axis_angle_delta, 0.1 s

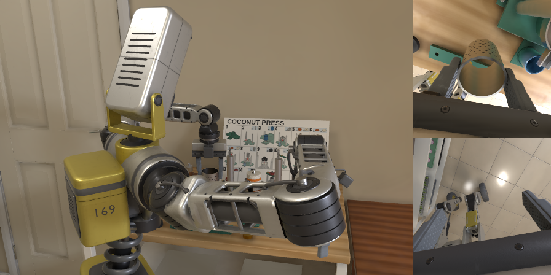R 330 -270 214, 0 0 -100, -7 -100 0, 110. L 360 272 167, 0 1 -100, 85 -53 -1, 60. Base. Camera -223 -931 720, 41 86 -30, 90 -44 -3

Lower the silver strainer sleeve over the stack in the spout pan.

right position: 0.0 0.0 0.0; rotation: 0.99 0.14 0.03 0.1
left position: 4.9 -2.3 2.4; rotation: -0.15 -0.66 0.74 0.7; gripper: 5.4
base: 0.0 0.0 0.0
